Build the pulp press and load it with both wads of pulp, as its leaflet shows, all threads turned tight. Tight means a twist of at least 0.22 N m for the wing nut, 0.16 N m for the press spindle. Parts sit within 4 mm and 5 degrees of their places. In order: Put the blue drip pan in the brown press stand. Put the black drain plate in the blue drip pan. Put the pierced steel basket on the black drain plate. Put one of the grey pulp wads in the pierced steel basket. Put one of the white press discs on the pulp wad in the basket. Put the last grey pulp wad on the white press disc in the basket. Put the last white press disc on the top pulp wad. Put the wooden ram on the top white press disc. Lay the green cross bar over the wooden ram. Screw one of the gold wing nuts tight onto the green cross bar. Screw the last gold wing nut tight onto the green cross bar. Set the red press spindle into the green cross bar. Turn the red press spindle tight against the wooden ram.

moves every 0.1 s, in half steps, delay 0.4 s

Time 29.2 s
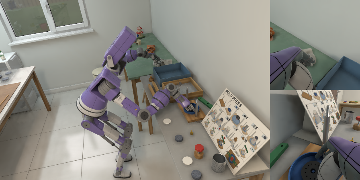C532 R577738547551584518533500406048t515503624i515590626m506544573r490540565e486723520 L532713712559577475462500408096t515512623i521394624m504394625r487393622e422699705

R446432442500508496500e486494450
R438444416500512496500e472498432
R442456398502514496500e462500426
R460470380502514494500e456498424
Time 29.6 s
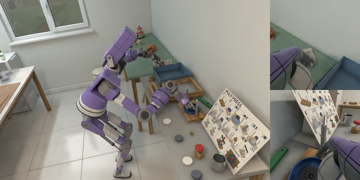C532 R575729545552584518533500406058t515497624i515597626m506543574r490540566e487722519 L532713712559577475462500408096t515512623i521394624m504394625r487393622e422699705

R482484374500514494500e456494428
R502494366500514494500e458488436
R512498368500514494500e462486444
R516500370500514494500e468484452
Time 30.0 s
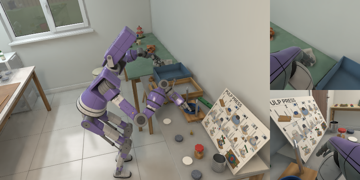C532 R563718527556581514525500403060t515496624i515598626m506543574r490540566e482721507 L532713712559577475462500408096t515512623i521394624m504394625r487393622e422699705

R516500372500514494500e472482458
R518500368500514494500e476480462
R518502366500512494500e480480466
R518502368500512492500e486480470
